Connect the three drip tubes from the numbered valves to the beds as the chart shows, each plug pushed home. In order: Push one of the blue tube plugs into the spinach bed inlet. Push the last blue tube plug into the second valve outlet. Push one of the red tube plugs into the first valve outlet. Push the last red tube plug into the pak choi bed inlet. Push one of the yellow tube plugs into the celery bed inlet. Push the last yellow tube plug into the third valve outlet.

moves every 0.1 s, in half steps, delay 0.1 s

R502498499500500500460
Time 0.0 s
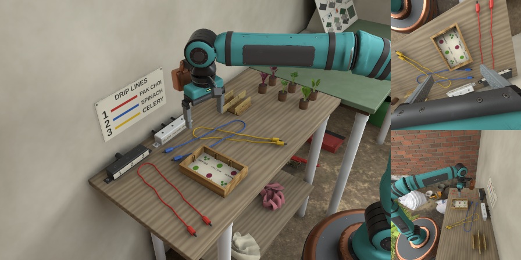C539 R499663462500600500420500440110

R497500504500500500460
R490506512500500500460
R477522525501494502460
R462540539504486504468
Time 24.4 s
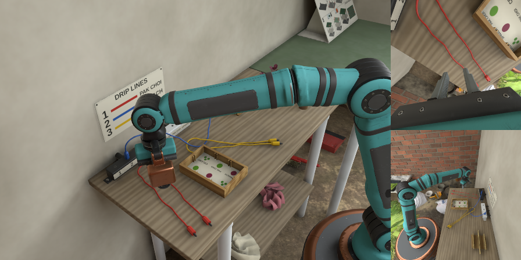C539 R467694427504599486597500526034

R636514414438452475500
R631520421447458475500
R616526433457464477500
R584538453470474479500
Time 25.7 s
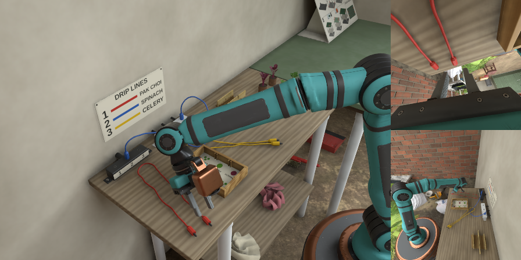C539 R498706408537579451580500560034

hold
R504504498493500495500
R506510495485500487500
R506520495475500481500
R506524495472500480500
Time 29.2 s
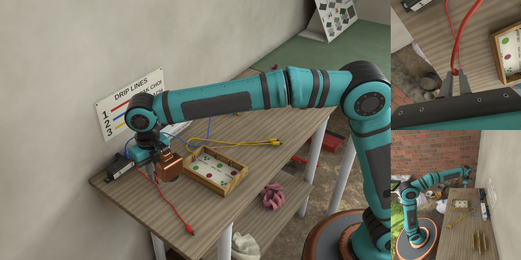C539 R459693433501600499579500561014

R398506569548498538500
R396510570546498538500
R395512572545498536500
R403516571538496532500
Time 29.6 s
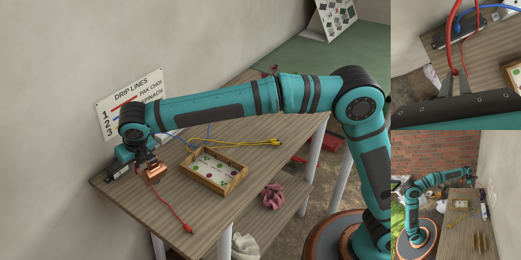C539 R441694444480595526578500562014

R415520567533496526500
R433520558524498521500
R447520547516500514500
R465514533509500509500
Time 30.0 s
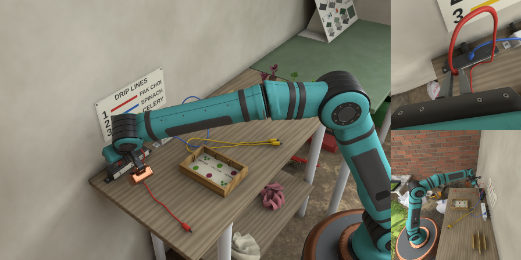C539 R427698455466584541577500563014

R479510521
hold
R497500504
hold
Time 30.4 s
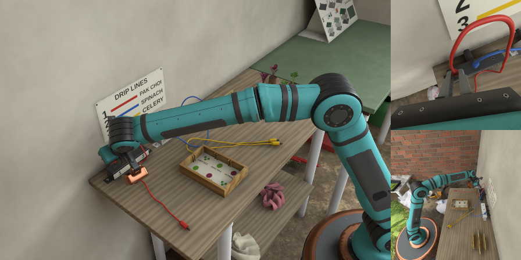C539 R423700459464582544577500563014

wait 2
R504504503
R502510504
R502516504
R501516502
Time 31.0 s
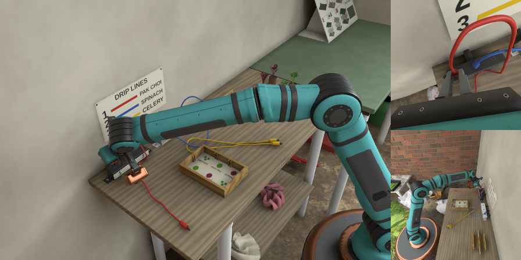C539 R422701459464582544577500563014

R503516501
R503514501
R502516499
R502520499
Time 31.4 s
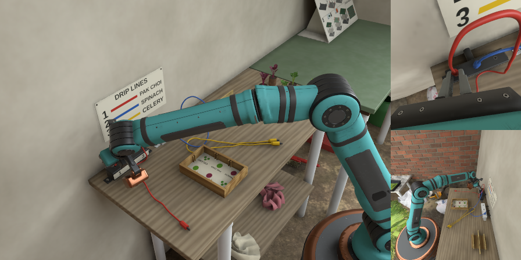C539 R422704460463582544577501563014

R503526501
R504526500
R504532500
R503536501
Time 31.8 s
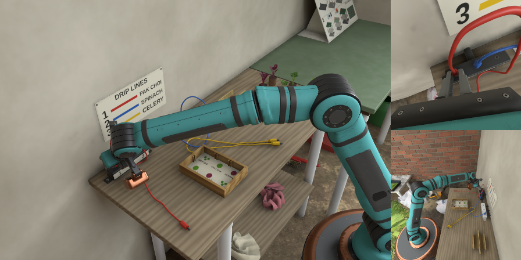C539 R422705460462581544577501564014

R503536501
hold
R503526501497500495500
hold
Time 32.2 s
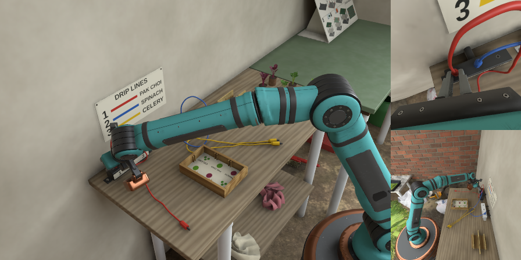C539 R422706460462581545577501564014

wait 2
R503514501
R503502501
R503496501
R504490500
R504488500
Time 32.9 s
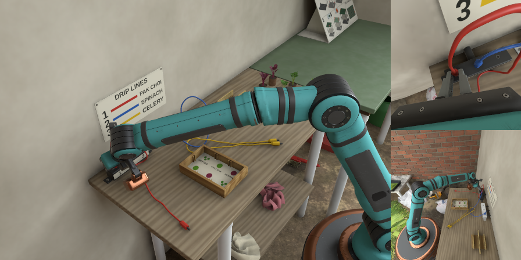C539 R422706460463582544577500564014

hold
hold
R504494500
hold
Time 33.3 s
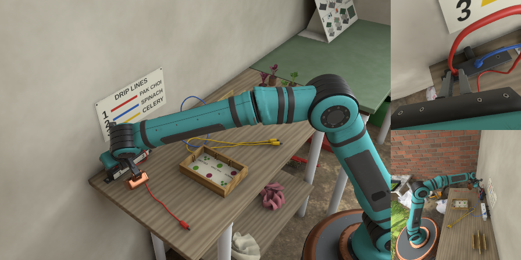C539 R422706460464582544577500564014

hold
hold
R504494498500500500520
hold
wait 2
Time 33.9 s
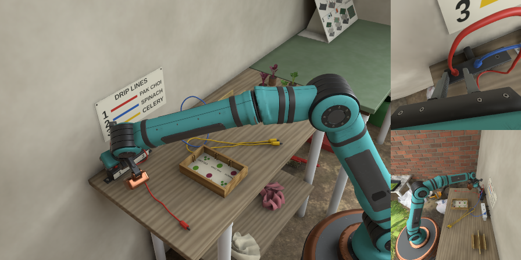C539 R422706460463582543577501564034

hold
R503498501
hold
hold
R508480494
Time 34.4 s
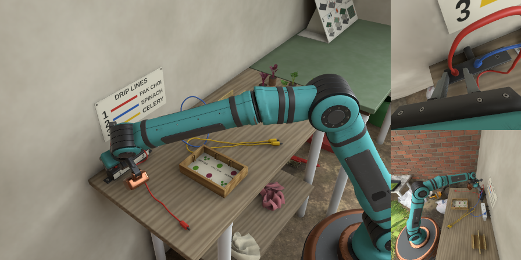C539 R422706460464582544577500564034

R516462483
R529438468496500497500
R543426452491500491500
R566430431477500480500
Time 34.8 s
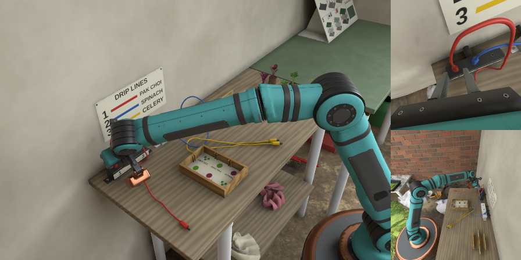C539 R425700456464583543577500564034

R590446412464500469500
R606468402453500461500
R610486398447498457500
R609500401445496453500
